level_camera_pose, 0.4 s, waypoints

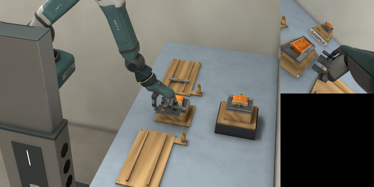R 93 975 1299, 1 100 1, 96 0 -28, 38, tips 15 12 125, 15 86 125, 7 45 63. Base. Camera 1082, 0 57 82, 100 0 0
R523744575501600501596500472038t500500500i500500500m500500500 B500500500

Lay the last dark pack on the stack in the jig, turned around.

R523744575501600502596499472023t501519498i501481498 B506500500
